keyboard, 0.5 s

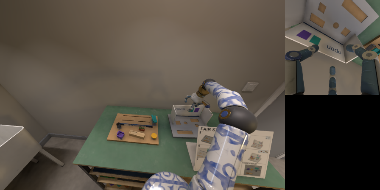R 403 536 598, -8 96 28, -100 -7 -1, 82, tips 0 -49 147, 42 24 147, -42 24 146. Base. Camera 1621, 0 58 81, 100 0 0

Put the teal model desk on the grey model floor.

> a133 f10 s3 k5 q4 j4
